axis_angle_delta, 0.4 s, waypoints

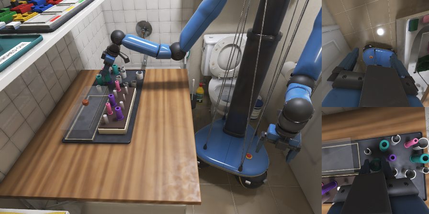R 370 -763 123, 24 -44 -86, -88 -47 0, 35. L 510 150 55, 0 0 -100, 0 -100 0, 94. Camera 1078 -10 683, -66 -37 -66, -46 89 -4

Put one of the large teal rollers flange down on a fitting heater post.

right position: 6.0 4.7 5.1; rotation: 0.00 0.01 1.00 6.8; gripper: 3.1
left position: 0.0 0.0 0.0; rotation: -0.40 0.08 0.91 0.1
